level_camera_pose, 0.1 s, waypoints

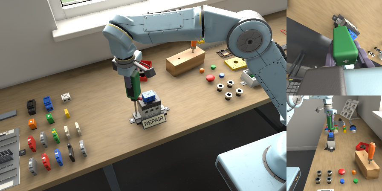R -77 508 558, 2 100 -1, 39 0 92, 41. Base. Camera 727, -4 71 70, 100 6 0
R481627389502600499539500592041 B500500500

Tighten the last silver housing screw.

R481630389502600499539500592032 B500501500
